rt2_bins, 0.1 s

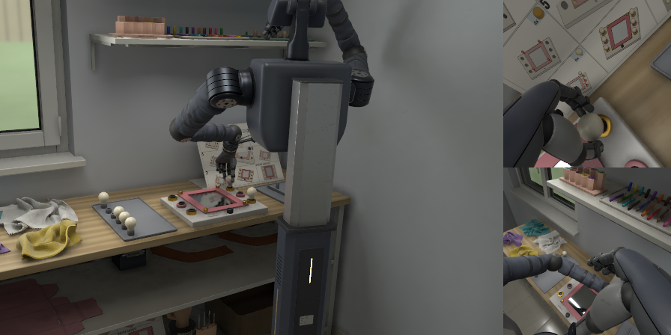R 288 -28 1459, -33 38 -87, 76 65 0, 96, tips 15 -12 123, 21 106 124, 4 106 125, -13 107 122, -28 104 102. L 574 53 837, -24 -3 -97, -97 -10 24, 42, tips 15 -18 124, 24 -75 126, 7 -75 125, -10 -41 66, -22 -40 59. Base. Camera -1414 618 1503, 91 -30 -28, -30 -95 5

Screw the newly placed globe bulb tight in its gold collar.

0 128 128 128 128 128 128 0 128 128 128 128 128 128 128 128 128 128 128 128 128 128 128 128 128 128 128 128 171 149 128 126 128 128 130 128 128 130 128 128 128 128 129 128 129 128 128 128
